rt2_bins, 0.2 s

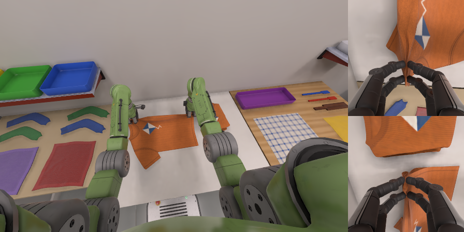R 575 -183 929, 7 0 -100, -100 0 -7, 0, tips 19 -9 144, 18 7 143, -18 9 144, -18 -7 143. L 578 175 930, 7 0 -100, -100 0 -7, 1, tips 18 9 144, 18 -8 144, -18 -8 144, -18 9 144. Base. Head -8 55. Camera 105 -10 1605, 57 -8 -82, -14 -99 0

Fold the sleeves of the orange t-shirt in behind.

0 133 128 145 127 123 128 255 128 128 128 128 128 128 128 128 128 128 128 128 133 128 145 129 123 128 255 128 128 128 128 128 128 128 128 128 128 128 128 128 128 128 128 128
